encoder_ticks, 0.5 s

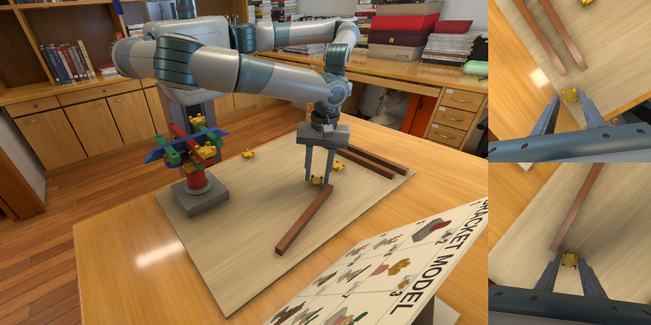R joints 96 2 -110 71 -77 73 -59, 663 62 778, 0 0 -100, -82 -57 0, 42. L joints 92 62 -99 124 87 -83 38, 489 321 797, 1 0 -100, -41 -91 0, 46. Torso joints 578. Base. Camera 1012 -413 1223, -70 45 -56, 58 81 -7
3144,2071,792,2856,1171,2880,1381,42,3100,2753,919,3464,3032,1101,2484,46,578,0,0,2048

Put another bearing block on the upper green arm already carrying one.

3133,2068,787,2852,1163,2871,1382,28,3100,2753,919,3465,3032,1102,2484,46,578,0,0,2048
